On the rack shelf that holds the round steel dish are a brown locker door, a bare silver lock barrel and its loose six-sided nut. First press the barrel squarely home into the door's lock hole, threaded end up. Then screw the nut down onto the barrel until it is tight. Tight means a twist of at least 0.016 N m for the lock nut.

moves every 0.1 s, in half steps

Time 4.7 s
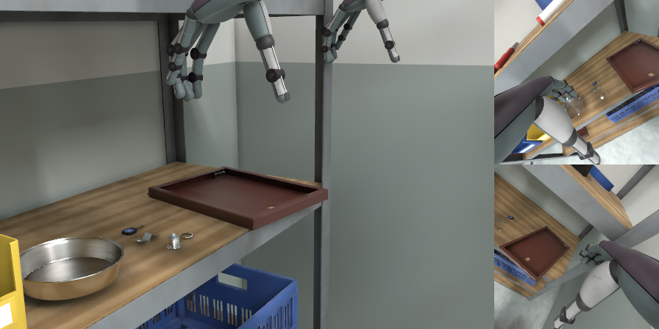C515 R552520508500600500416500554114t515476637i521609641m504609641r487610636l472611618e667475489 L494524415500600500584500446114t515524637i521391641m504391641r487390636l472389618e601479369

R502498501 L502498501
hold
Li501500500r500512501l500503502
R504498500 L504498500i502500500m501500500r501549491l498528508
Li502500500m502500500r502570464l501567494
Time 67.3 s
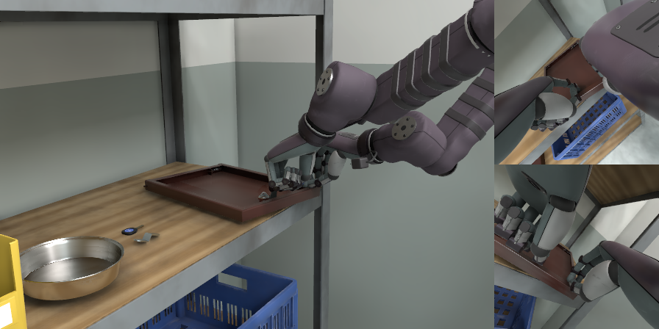C515 R528582506460582542444442559000t515542637i522548642m504546641r487543636l473545621e643500477 L518585480500600500572500430000t535411606i533385641m505469567r491471561l479469556e589500390

L471498486
L470498500i496499500
L468498510
L465500516i498496498
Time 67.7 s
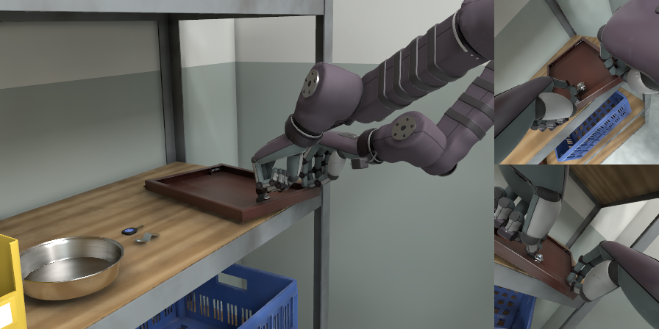C515 R528582506460582542444442559000t514542637i522548642m504546641r487543636l473545621e643500477 L512585480500600500572500431000t535411606i527385641m505469567r491471561l479469556e587501391

L477498514i500496498
Li501498499
Li502499500
hold
L500498500
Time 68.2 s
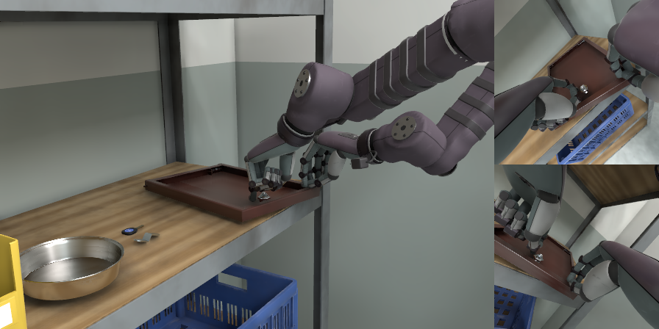C515 R528582506460582542444442559000t514542637i522548642m504546641r487543636l473545621e643500477 L509585481500600500572500431000t535411606i529382640m505469567r491471561l479469556e585502394

L502498501
L510498513e495504502
L520500525
L525500530
L529500525
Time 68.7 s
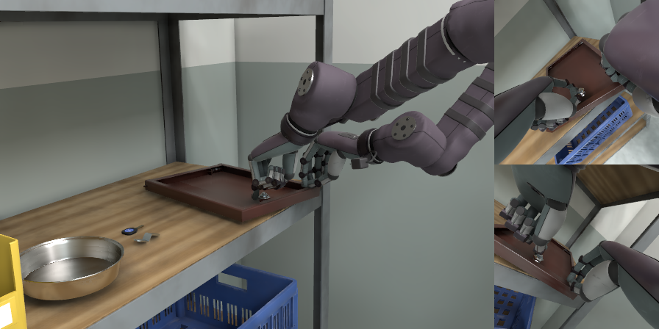C515 R528582506460582542444442559000t514542637i522548642m504546641r487543636l473545621e643500477 L511585483500600500573500431000t535411606i529381640m505469567r491471561l479469556e584503394

L531498513
L532500500i501503501
L529498488i501505502
L523500477
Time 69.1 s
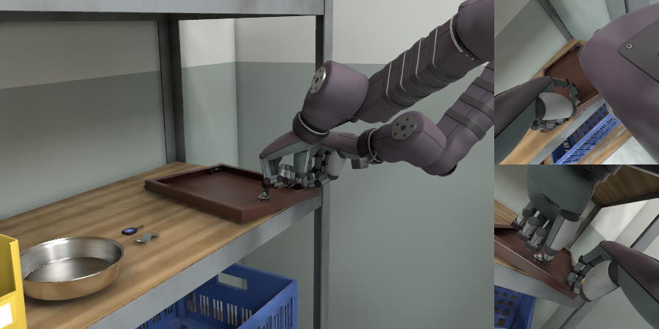C515 R528582506460582542444442559000t514542637i522548642m504546641r487543636l473545621e643500477 L517585485500600500572500431000t535411606i531379639m505469567r491471561l479469556e587502394

L512498470i499506502
L502500468i497505502
L488498471i497503501
L478500476i496500500
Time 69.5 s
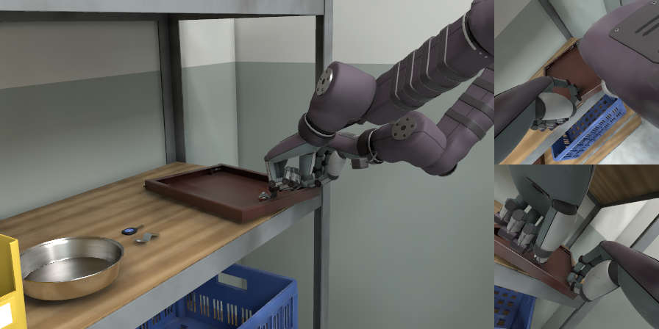C515 R528582506460582542444442559000t515542637i522548642m504546641r487543636l473545621e643500477 L518585481500600500572500431000t535411606i531387642m505469567r491471561l479469556e588501390

L471498486
L470498499i498497499
L474498511i499496499
L481500520i500495499
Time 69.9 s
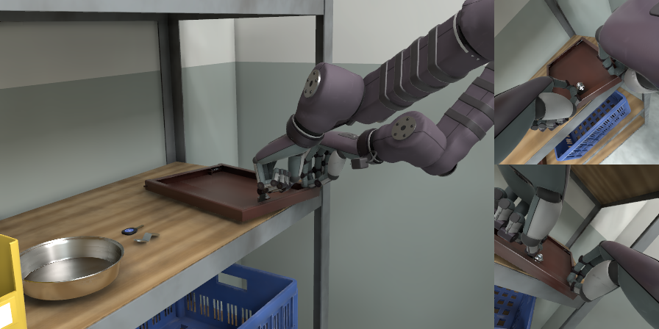C515 R528582506460582542444442559000t514542637i522548642m504546641r487543636l473545621e643500477 L513585479500600500572500431000t535411606i527386641m505469567r491471561l479469556e586502391

L491498527i501495499
L502498531i502496498
L514498530i503497498
L523498523
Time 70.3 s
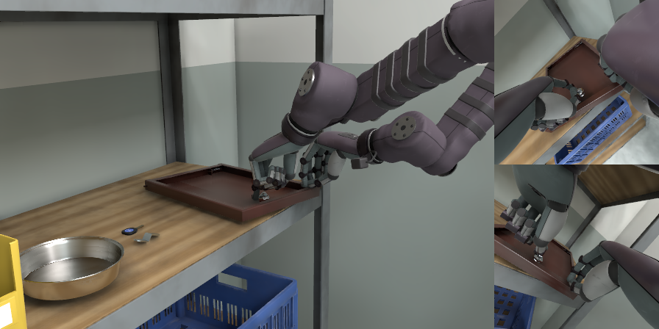C515 R528582506460582542444442559000t514542637i522548642m504546641r487543636l473545621e643500477 L512585484500600500573500431000t535411606i527380639m505469567r491471561l479469556e584503395

L530498510i503500500
L532498500
L529500488i502503501
L522500479i501504502
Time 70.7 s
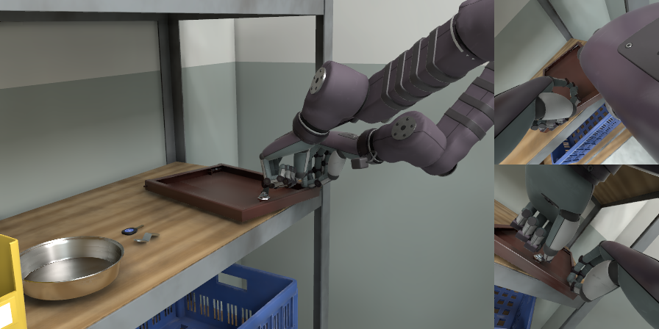C515 R528582506460582542444442559000t514542637i522548642m504546641r487543636l473545621e643500477 L516585486500600500573500431000t535411606i531378638m505469567r491471561l479469556e587502394

L511500472i500504502
L502500468i498505502
L489500469i497506502
L478500474i496505502
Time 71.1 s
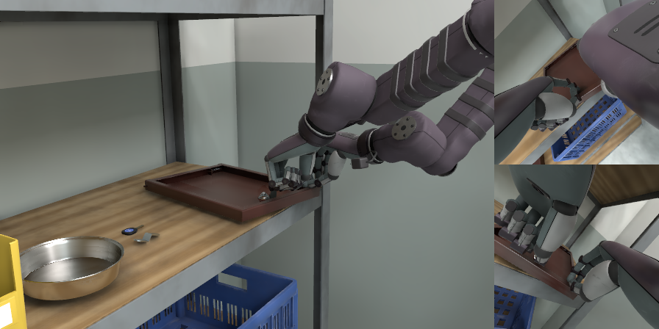C515 R528582506460582542444442559000t515542637i522548642m504546641r487543636l473545621e643500477 L518585481500600500572501430000t535411606i534385641m505469567r491471561l479469556e589501390

L469500485
L470500499i496498500
L475498513i497496499
L480500522i498495499
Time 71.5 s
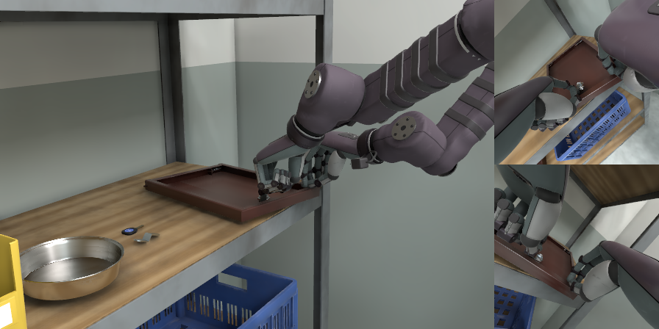C515 R528582506460582542444442559000t515542637i522548642m504546641r487543636l473545621e643500477 L513585479500600500572500431000t535411606i528388642m505469567r491471561l479469556e586502391

L490498528i500496499
L502500531i501496498
L514498530i502497499
L522498524i503496498
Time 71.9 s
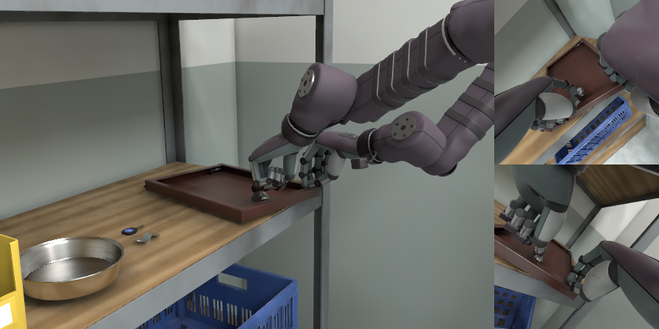C515 R528582506460582542444442559000t515542637i522548642m504546641r487543636l473545621e643500477 L512586484500600500573500432000t535411606i526382640m505469567r491471561l479469556e585503395

L531498513i503499499
L532500500i503501500
L531500489i502503501
L524500478i501504501
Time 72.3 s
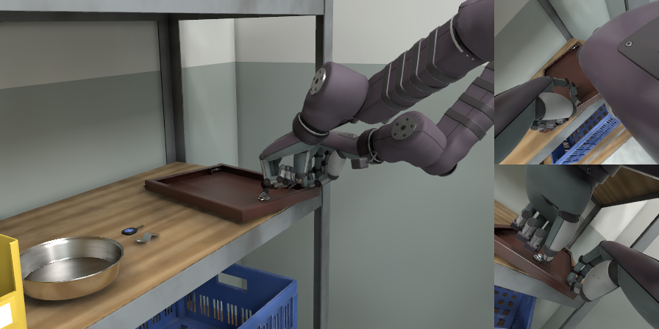C515 R528582506460582542444442559000t515542637i522548642m504546641r487543636l473545621e643500477 L516585486500600500573500431000t535411606i530378638m505469567r491471561l479469556e587502394

L514498471i500505502
L502500468
L489500469
L478500474i497503502
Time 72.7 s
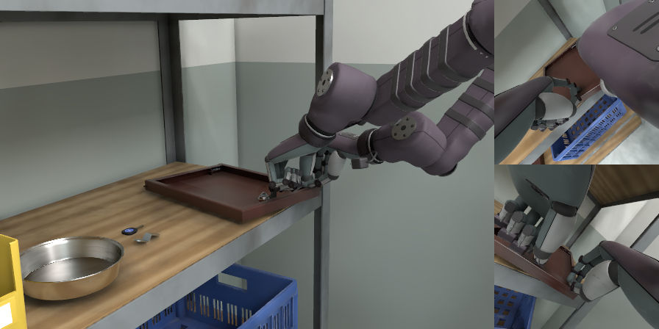C515 R528582506460582542444442559000t515542637i522548642m504546641r487543636l473545621e643500477 L518586481500600500572500430000t535411606i533384640m505469567r491471561l479469556e589501390

L469498485
L468498500i496499500
L471500512
L478500521i497497499
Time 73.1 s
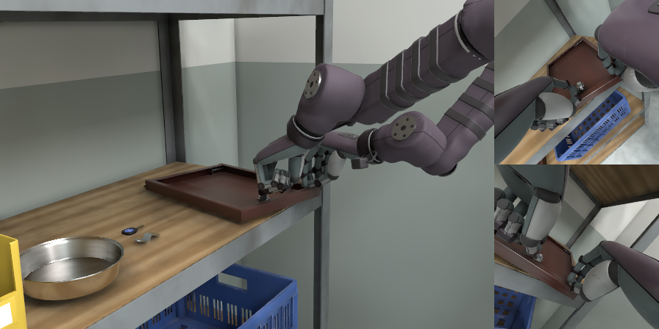C515 R528582506460582542444442559000t515542637i522548642m504546641r487543636l473545621e643500477 L513585479500600500572500431000t535411606i529388642m505469567r491471561l479469556e587502391

L490500530i499496499
L501500533i501495498
L514500530
L525500523i503496498
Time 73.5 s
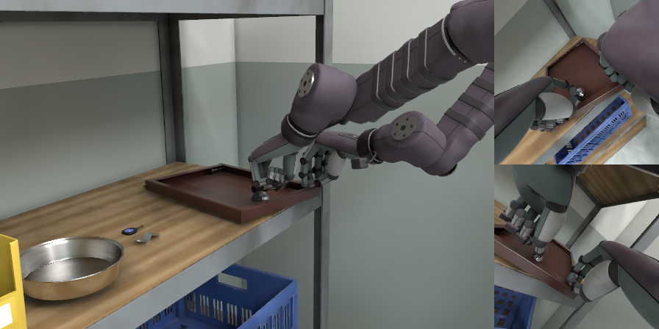C515 R528582506460582542444442559000t515542637i522548642m504546641r487543636l473545621e643500477 L511586484500600500573500431000t535411606i526382640m505469567r491471561l479469556e585503395

L531498513i503498499
L534498501i503501500
L531498489i503503501
L526500478
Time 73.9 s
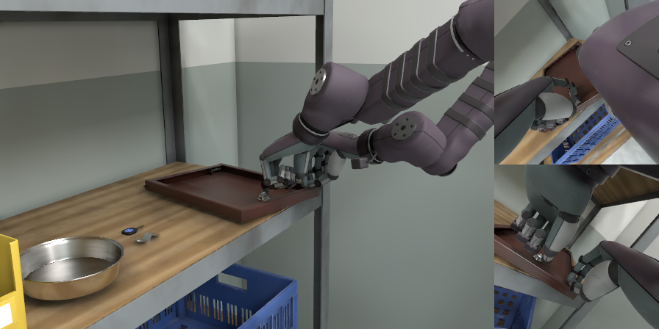C515 R528582506460582542444442559000t515542637i522548642m504546641r487543636l473545621e643500477 L517586485500600500573500431000t535411606i531378638m505469567r491471561l479469556e587501394

L514500471i500504502
L503500467i498504502
L489500469i497505502
L477500473i496505502
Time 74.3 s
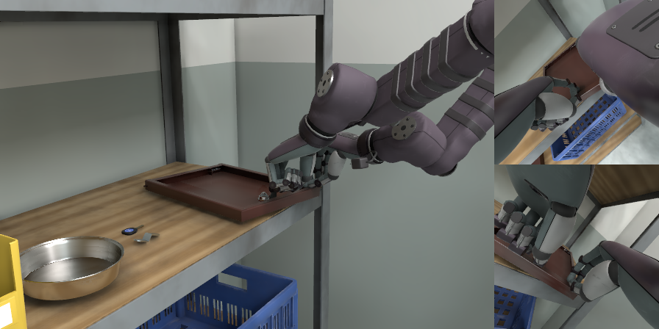C515 R528582506460582542444442559000t515542637i522548642m504546641r487543636l473545621e643500477 L518586480500600500572501430000t535411606i533384640m505469567r491471561l479469556e589500390

L469498485
L466498499i497499500
L465500511i497497499
L465500518
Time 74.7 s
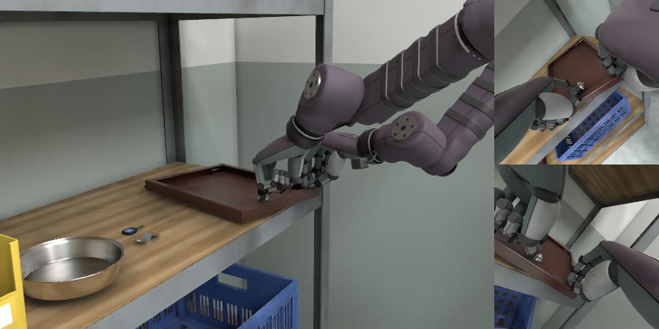C515 R528582506460582542444442559000t515542637i522548642m504546641r487543636l473545621e643500477 L513585479500600500572501431000t535411606i529388642m505469567r491471561l479469556e587502392

L476500516i500495498
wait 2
Li501499500
hold
L504498502
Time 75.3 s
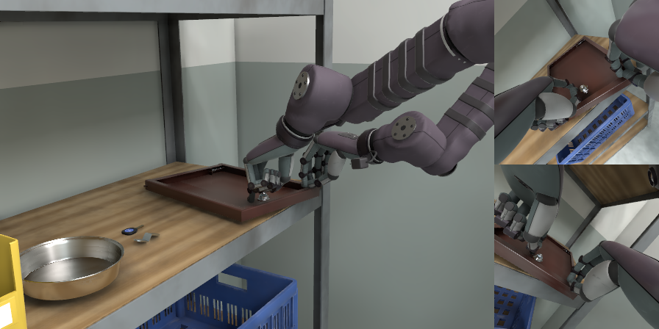C515 R528582506460582542444442559000t515542637i522548642m504546641r487543636l473545621e643500477 L509586481500600500572500431000t535411606i529381640m505469567r491471561l479469556e584503394

L512498514
L520498525i501501500
L526498530
L529498525
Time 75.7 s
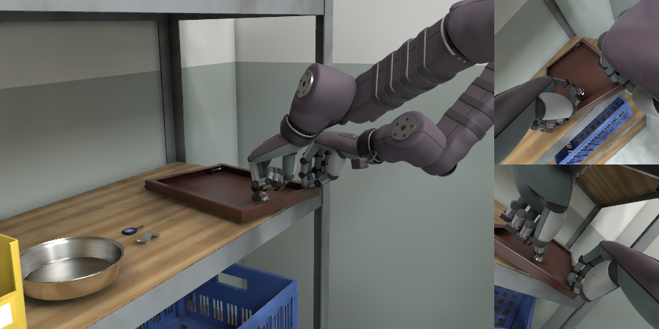C515 R528582506460582542444442559000t515542637i522548642m504546641r487543636l473545621e643500477 L511586485500600500573500431000t535411606i529381640m505469567r491471561l479469556e585503396

L531498513i500502501
L536500502
L531500487
L524500478i500505502
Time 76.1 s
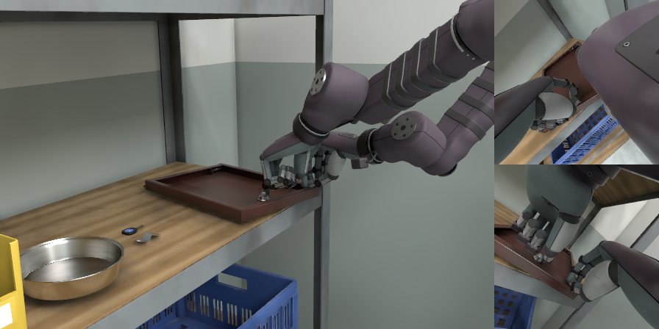C515 R528582506460582542444442559000t515542637i522548642m504546641r487543636l473545621e643500477 L517586486500600500572500431000t535411606i530380639m505469567r491471561l479469556e587501395

L513498469
L503500467i498505502
L489498469
L478498476
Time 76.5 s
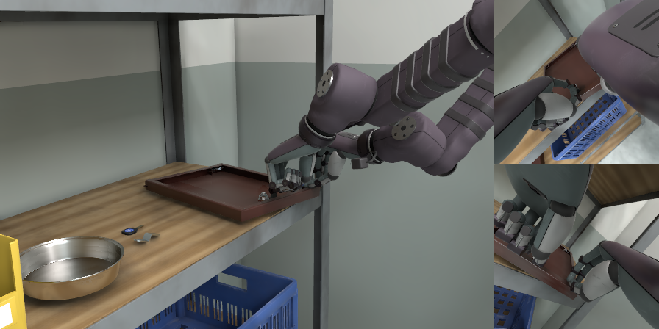C515 R528582506460582542444442559000t515542637i522548642m504546641r487543636l473545621e643500477 L518586480500600500572500431000t535411606i531386641m505469567r491471561l479469556e589500391

L470498488i497499500
L468500498i498498499
L471500512
L477500523i499496498
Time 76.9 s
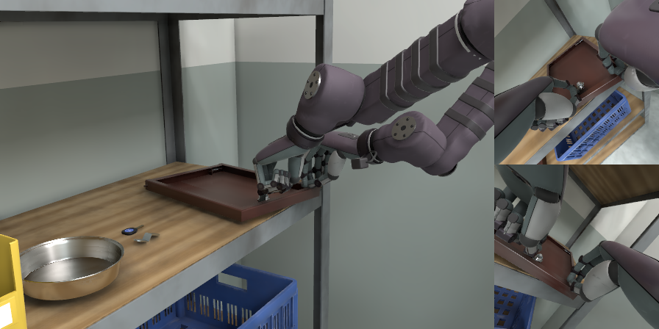C515 R528582506460582542444442559000t515542637i522548642m504546641r487543636l473545621e643500477 L512586479500600500572500431000t535411606i528387642m505469567r491471561l479469556e587501392

L490500530i500495498
L503500534
L516498530i502497499
L525498523
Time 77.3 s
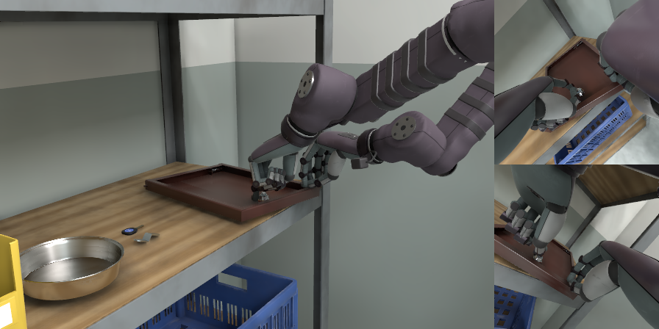C515 R528582506460582542444442559000t515542637i522548642m504546641r487543636l473545621e643500477 L512586484500600500573500431000t535411606i527381639m505469567r491471561l479469556e585503396

L531498513i503500500
L534498501
L531498487i502502501
L526500478i501503502
